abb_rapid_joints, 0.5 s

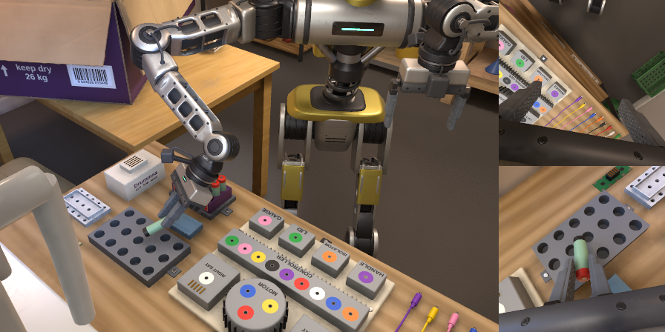R joints 87 59 -116 106 -137 83 124, 458 -411 84, 29 -58 -76, -90 -45 0, 20. L joints 111 33 -89 105 110 -97 74, 392 99 322, 0 0 -100, 0 100 0, 110. Torso joints 421. Base. Camera 1165 -178 797, -79 -5 -62, -8 100 1
T_ROB_R: MoveAbsJ [86.7,59.4,-115.8,105.7,-137.4,83.2,123.9], vmax, fine, tool0;
T_ROB_R: g_MoveTo 19.5;
T_ROB_L: MoveAbsJ [110.8,32.9,-88.9,105.2,110.2,-97.2,73.8], vmax, fine, tool0;
T_ROB_L: g_MoveTo 110.0;
Set_torso [421.0];
Set_base [0.0,0.0,0.0];

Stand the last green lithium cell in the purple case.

T_ROB_R: MoveAbsJ [90.8,68.3,-113.0,110.4,-124.3,71.8,99.7], vmax, fine, tool0;
T_ROB_R: g_MoveTo 10.7;
